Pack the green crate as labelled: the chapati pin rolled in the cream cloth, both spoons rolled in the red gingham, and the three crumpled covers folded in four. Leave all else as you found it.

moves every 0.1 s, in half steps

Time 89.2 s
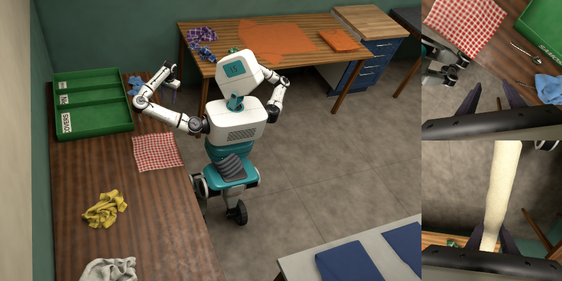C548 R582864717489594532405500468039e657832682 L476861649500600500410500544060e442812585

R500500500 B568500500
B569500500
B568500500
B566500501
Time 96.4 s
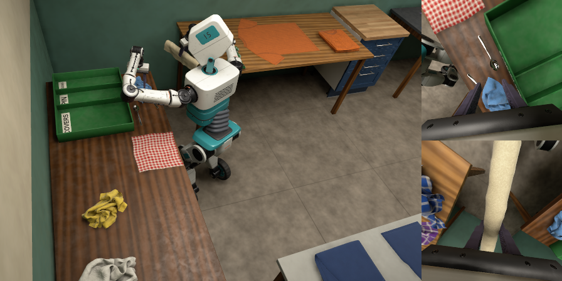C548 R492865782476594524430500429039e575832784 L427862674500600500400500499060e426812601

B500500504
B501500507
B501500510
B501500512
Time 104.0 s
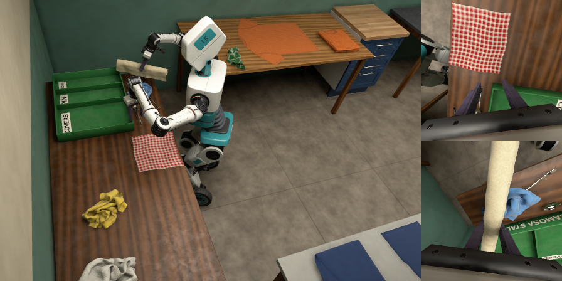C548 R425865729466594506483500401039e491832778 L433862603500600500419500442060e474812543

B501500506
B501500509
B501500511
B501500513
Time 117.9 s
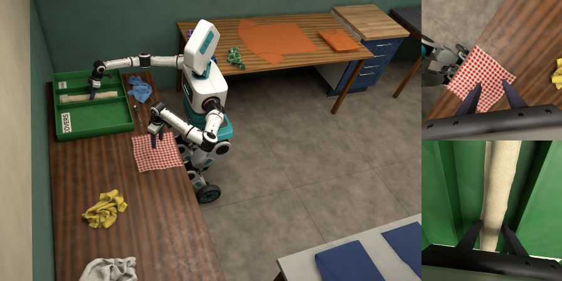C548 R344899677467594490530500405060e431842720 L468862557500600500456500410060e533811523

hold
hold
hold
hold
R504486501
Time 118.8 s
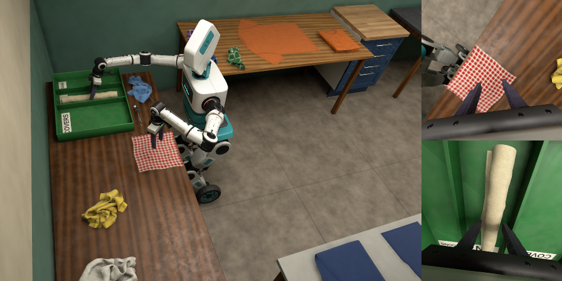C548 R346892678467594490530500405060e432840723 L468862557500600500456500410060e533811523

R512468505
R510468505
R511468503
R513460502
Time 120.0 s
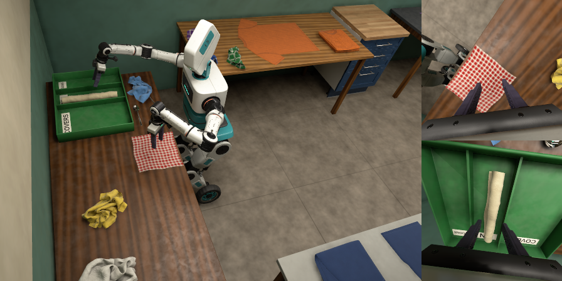C548 R355867681467594490530500405060e432831730 L468862557500600500456500410060e533811523

hold
R523500501503486497500e506496519
R548500500507470496500
R557498503507466496500
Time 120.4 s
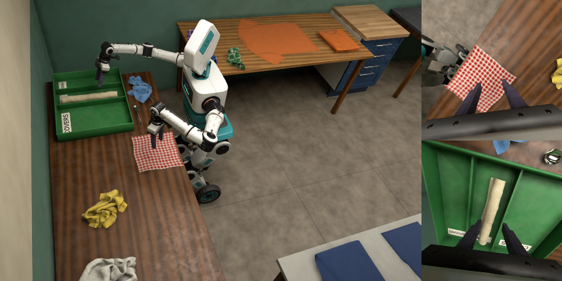C548 R361867681470595489543503410060e433831733 L468862557500600500456500410060e533811523

R557500503507466496497
R555500502507466496500
R557500501506466494500
R557500501506466494500
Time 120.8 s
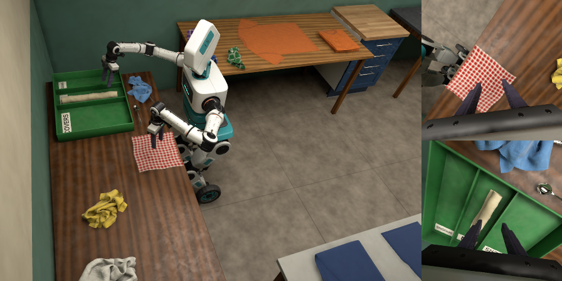C548 R374866681476596487565506425057e436832740 L468862557500600500456500410060e533811523

R555498502507466496500
R557498503507466496500
R557500503508466493500
R556500504508466493500
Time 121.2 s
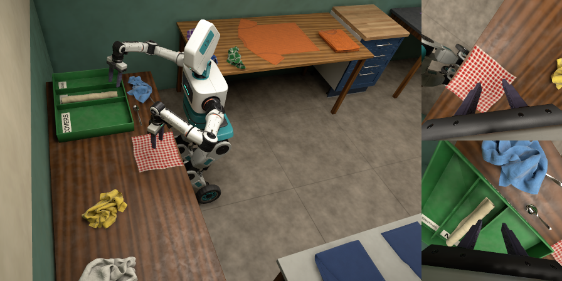C548 R387866682483598487583508445057e438833745 L468862557500600500456500410060e533811523

R555498502507468496497e510496520
R555498502507468496500e511486522
R556498504507466496500e511480522
R556500504507466496500e510480520 Le501500502
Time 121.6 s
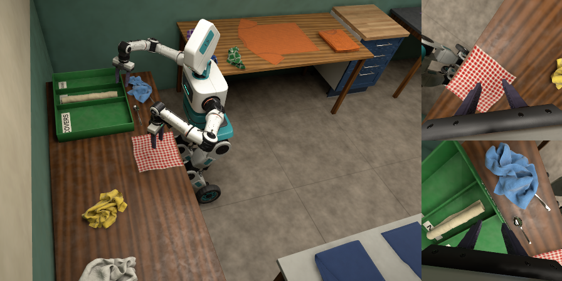C548 R399866683488599489595508469054e440831749 L468862557500600500456500410060e533810523

R556500504506466494496e508482514
R556498504508466493500e508486512
R556498504507466496500e507484510
R556498504507466496500e507484510
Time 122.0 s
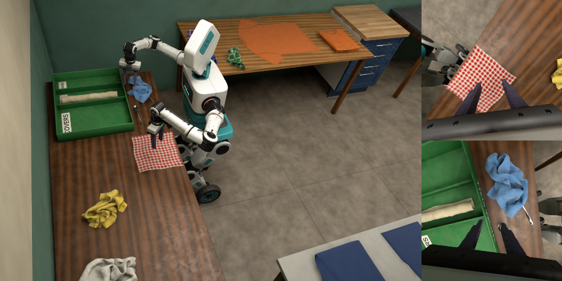C548 R412866683493600492600506495053e442827753 L468862557500600500456500410060e534810523

R556498506507468496500e510478512
R556500506507468496500e506484506
R556498504508466493497e503486503
R556498504506466494500e502488501
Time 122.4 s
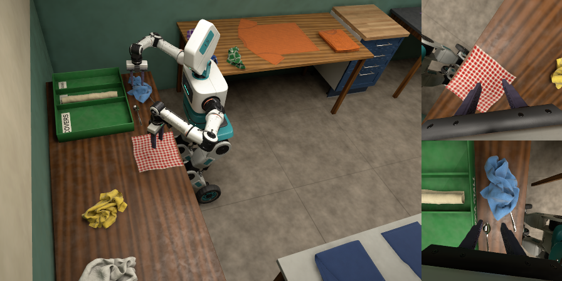C548 R424866684498600498598502522053e444823754 L468862557500600500456500410060e534810523

R552498505507468496500e503490503
R530498503e502488501
R509500501501494498500
R500502500
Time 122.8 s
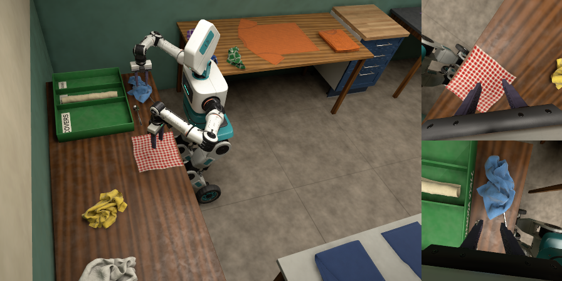C548 R430865685500600500594500533050e444821755 L468862557500600500456500410060e534810523

hold
hold
hold
R497522470500500500497
R493546437500498500493
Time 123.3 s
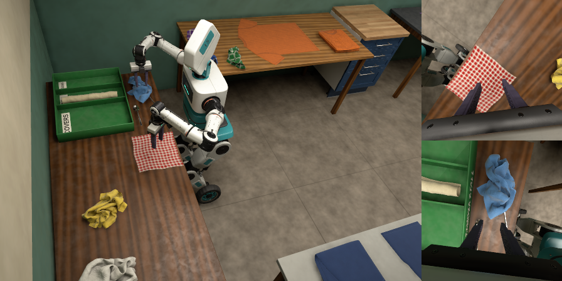C548 R430867682500600500594500533050e443822753 L468862557500600500456500410060e534810523

R492554425
R493554429501498502490
R495552430499498502500
R495552428498496501496
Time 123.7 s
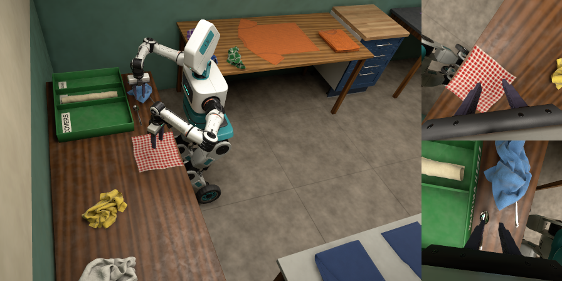C548 R428879666500600501594500535040e436826739 L468862557500600500456500410060e534810523

R492554427e479516437
R492550433498498501500
R496528459
R498508488
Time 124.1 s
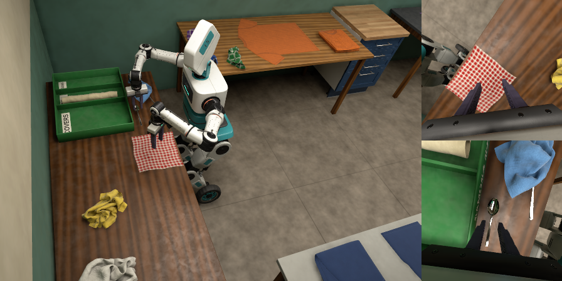C548 R427889653500600500593500537036e432829727 L468862556500600500456500410060e534810523

hold
hold
R503514491500500500497
R507528481500502500494
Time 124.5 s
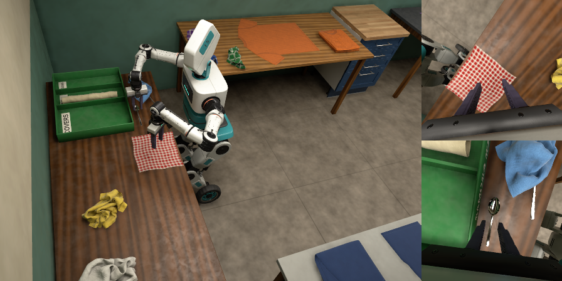C548 R427890652500600500593500537036e432830727 L468862557500600500456500410060e534810523

R506534479
R504532480
R505530488
R501526498
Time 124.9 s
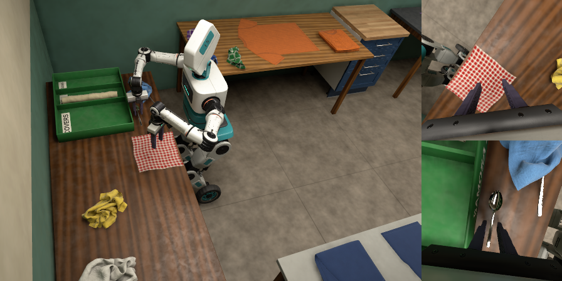C548 R428898648500600500593500536030e431834723 L468862557500600500456500410060e534810523

R500524500
R500524500
R500514500
hold
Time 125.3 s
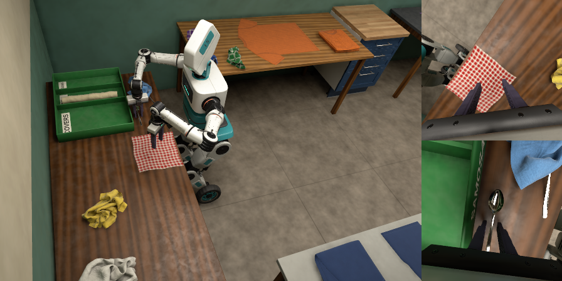C548 R428902648500600500593500536030e431836723 L468862557500600500456500410060e534810523

hold
R500500500500502500490
hold
hold
hold
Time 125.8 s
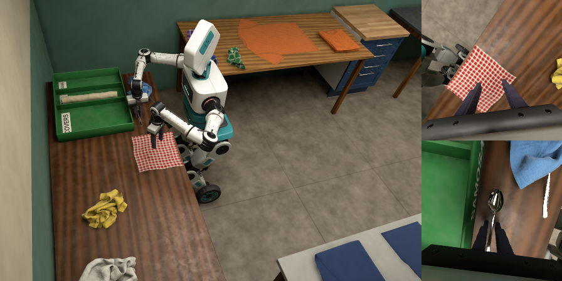C548 R428902648500600500594500535020e431836723 L468862557500600500456500410060e534810523

R500500500500500500492
hold
R500500500500500500488
hold
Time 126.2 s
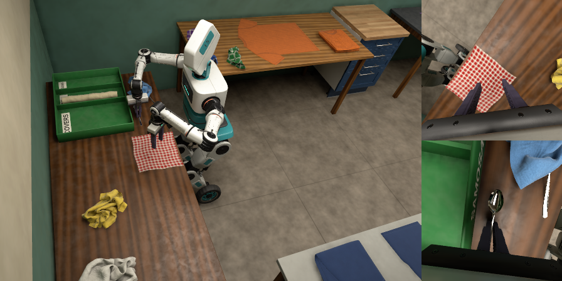C548 R428902648500600500594500535007e431836723 L468862557500600500456500410060e534810523

hold
hold
R502480499 L497502490500508500500
R503460497 L495504478500514500500
R503452497 L494504475500516500500
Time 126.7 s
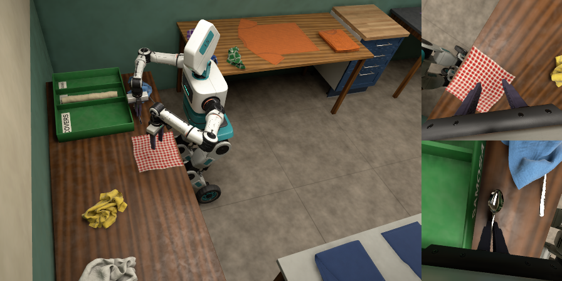C548 R428898648500600500594500535006e431834723 L468862554500600500451500413060e534811523

R503452497 L495502476500516500500
R503452497e498472492 L493502477500516500500
R506458492e499472490 L492504475500516500496
R512476465 L495508476500518500500
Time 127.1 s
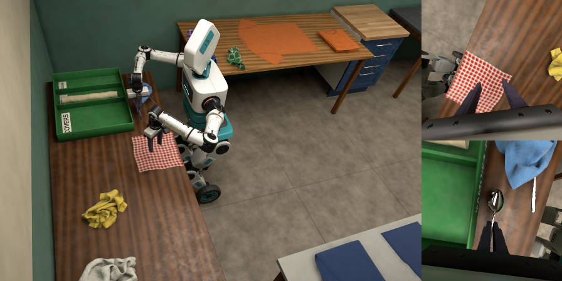C548 R429888647500600500594500535006e431828722 L466863549500600500441500419060e534812522

R520496435 L497510476500520500491
R524504422 L497510476498520501500
R527504423500502500500 L497510478498518501495
R525504423 L497508478500518500500
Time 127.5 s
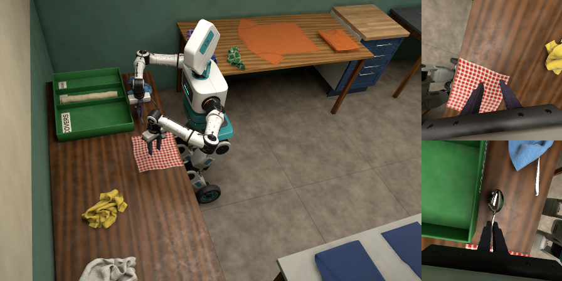C548 R435887631500600501594499534006e430828705 L466865544500600500429500429046e535813522

R525504423498502501500 L497508476500520500496
R525506423e515496424 L497510476500520500500
R525504423499502502500e519492425 L497510478501520502496
R524502422e523498426 L497510478500520500500
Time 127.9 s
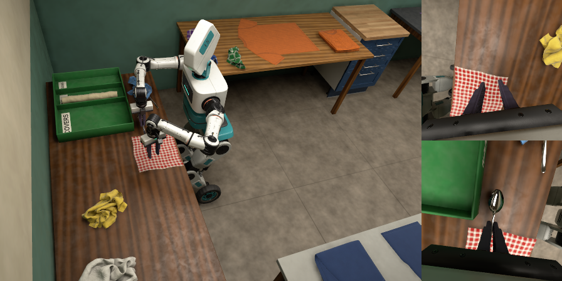C548 R440889614500600501594500533006e433828688 L465867539500600500419500441038e536815521

R526504421498502501500e528498427 L497510478500520500495
R525506423 L497510478498520501500
R525504423500502500500 L497510476498520501496
R527504423 L497510476500518500500
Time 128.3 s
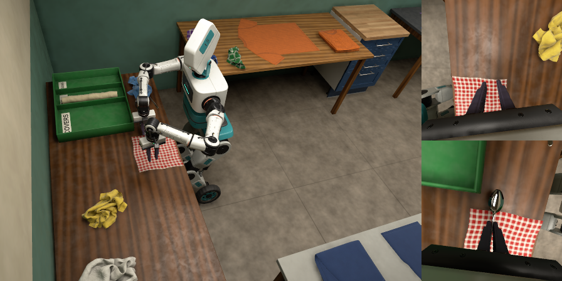C548 R446890596500600501595499532006e441827671 L464869534500600500411500455029e537816521

R525504425498502501500 L497510476500518500495
R516502449 L497510478500520500500
R506500479 L498508480500518500500
R499498496 L498504488500510500500
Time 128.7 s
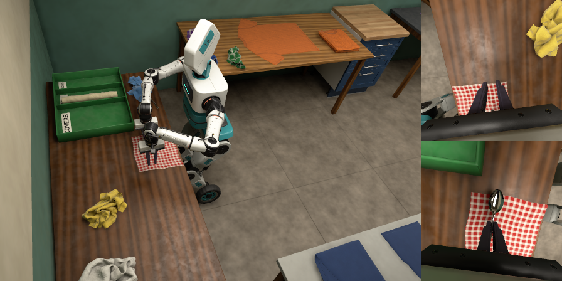C548 R449890585500600500595500531006e449828660 L464871528500600500405501468024e537817521

hold
hold
hold
R499500502 L498500501500502500500
R497500503 L496500501 B500500503
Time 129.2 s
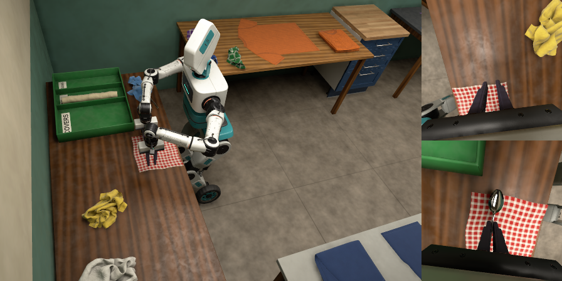C548 R449890585500600500595500531006e449828660 L464872528500600500405500470024e537817521

R497500503500502500500 L495500504 B500500506
R497500505 L493500504 B500500509
R494500508500502500500 L490500507501502502500 B500500512
R491500511500504500500 L484500509501504502500 B500500515
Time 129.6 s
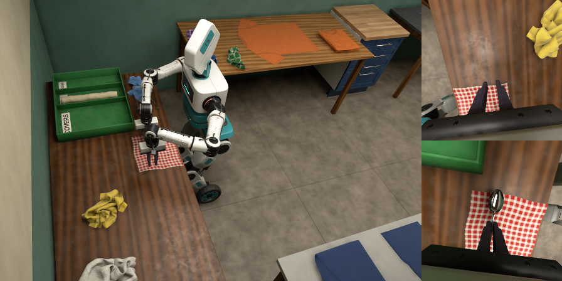C548 R450890584500600500595500532006e447828659 L465872527500600500405500468024e539817521

R490500514500504500500 L480500510500504500500 B500500517
R488500516500504500500 L477500513500506500500 B500500519
R485500519500506500500 L472500517498506501500 B500500520
R483500520502508499500 L470500518498506501500 B500500521
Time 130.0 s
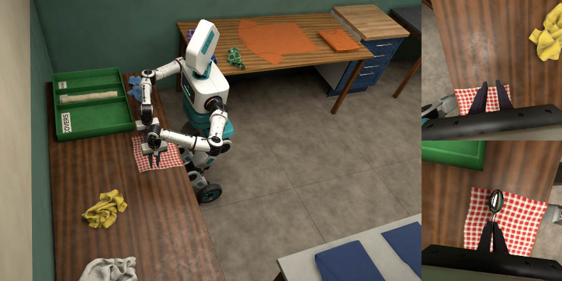C548 R452890583500600499594500534006e444828658 L468872526500600500406500467024e542816522

R480500523502508499500 L466500519500508500500 B500500522
R482500524500508500500 L466500519500508500500 B500500522
R480500525500508500500 L464500519500508500500 B500500521
R478500525500508500500 L462500520500508500500 B500500520
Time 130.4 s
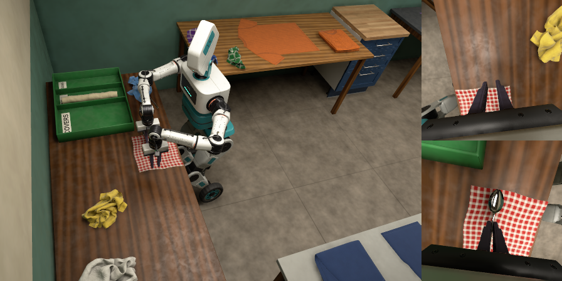C548 R452890582500600500594500534006e440829656 L469872525500600500406500466024e543815523

R478500525502508499500 L462500520500508500500 B500500519
R480500523502508499500 L466500519500508500500 B500500518
R481500520500506500500 L468500518501506502500 B500500516
R483500520500506500500 L470500518501506502500e473490508 B500500513
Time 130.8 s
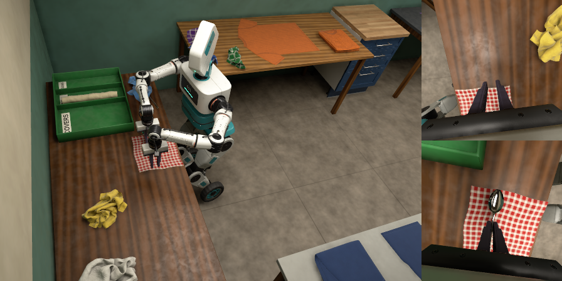C548 R452890582500600500594500534006e436829655 L468872525500600500406500466024e543814525

R485498519500506500500 L473498515500506500500 B500500510
R488498516500504500500e488494514 L477498513500506500500 B500500508
R489500512500504500500e490494509 L482500510500504500500
R490500509e492498509 L485500507 B500500501
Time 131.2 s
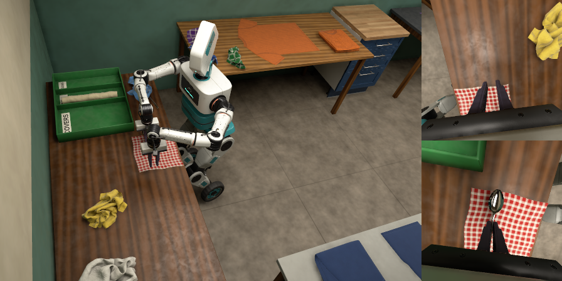C548 R451890583500600500594500533006e434829656 L466871526500600500405500468024e541813527

R494500508500502500500e494500508 L488500508500502500500
R495500506 L493500504
L496502501500502500500
R499500502500502500500
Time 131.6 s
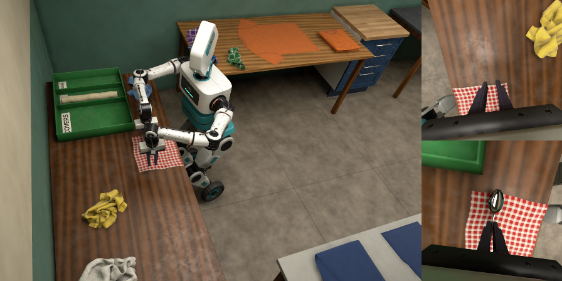C548 R450890585500600500595500532006e433829658 L464872527500600500405500469024e539813527

L499500502
hold
hold
R505506484 Le501508502
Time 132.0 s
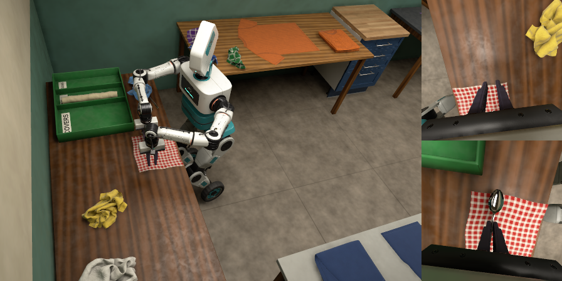C548 R450890585500600500595500531006e432829658 L464872528500600500405500469024e539813527

R509514468
R511514461501502502500
R509514462
R509516462
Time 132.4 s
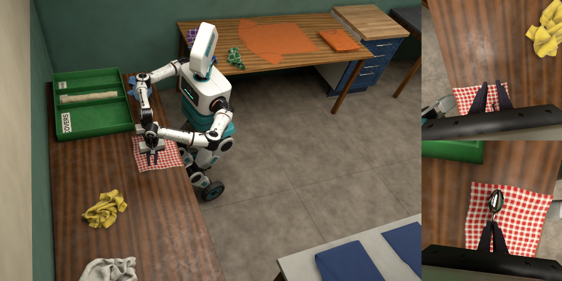C548 R452893577500600500595500530006e438831651 L464871528500600500405500469024e539813528

R510516464
R508514477
R502514493
R498514501
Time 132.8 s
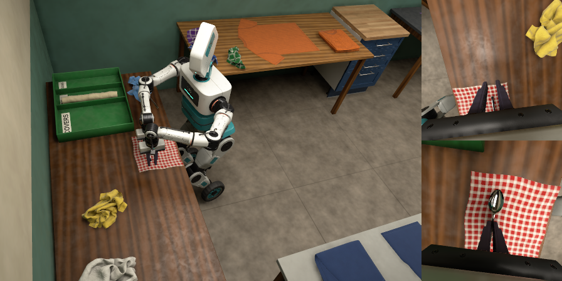C548 R453897572500600500595500530006e442833646 L464872528500600500405500469024e539814528

R499514502
R500512500
R500512500
R500514500
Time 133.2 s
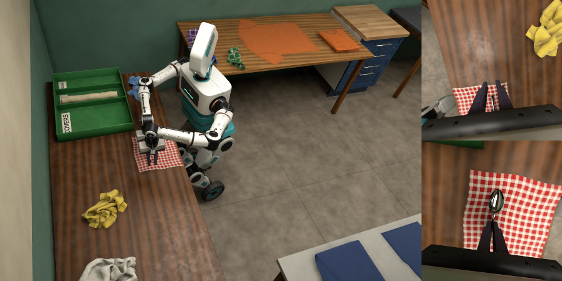C548 R453900572500600500595500530006e442834646 L464872528500600500405500469024e539814528

R500514500
hold
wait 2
R500500500500500500519
hold
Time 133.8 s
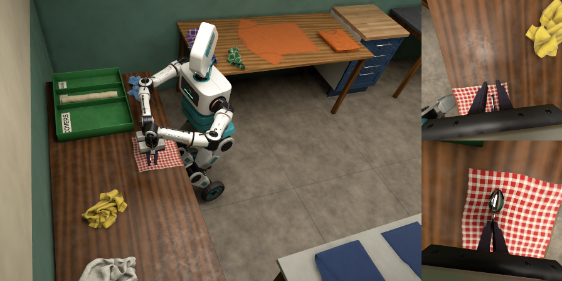C548 R453901572500600500595500530006e442835647 L464872528500600500405500469024e539814528

hold
hold
hold
hold
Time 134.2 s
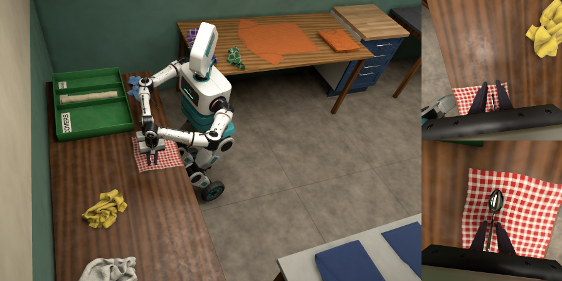C548 R453901572500600500595500530025e442835647 L464872528500600500405500469024e539814528

hold
hold
R499474504
R499446511
R500436513
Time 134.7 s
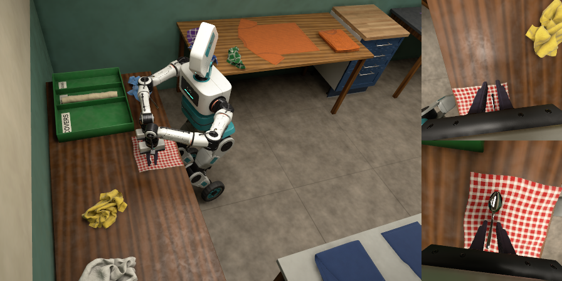C548 R453896573500600500595501530025e441833647 L464872528500600500405500469024e539814528

R499442517e488466514
R496464547499498498500e462480545
R493486580494494495500e437502576
R491496595493492496500e434510593
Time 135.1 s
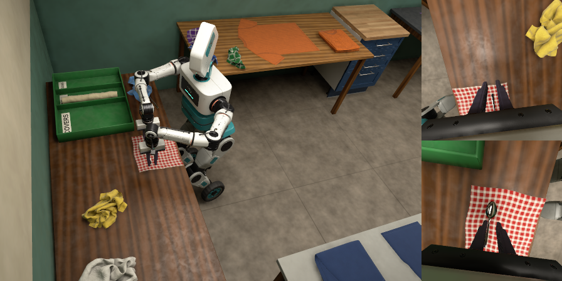C548 R452887584501600497595500532025e433829657 L464872528500600500405500469024e539813528

R492498597494492495500e444510597
R494496596496492495500
R494496596496492495500
R492496597494492495500
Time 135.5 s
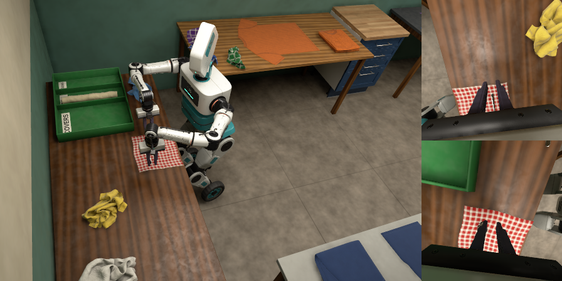C548 R450886605503600492592500538025e422831679 L464872528500600500405500469024e539813528

R492496597494492495500
R494496598496492495500
R494496596496492495500
R492496597494492495500
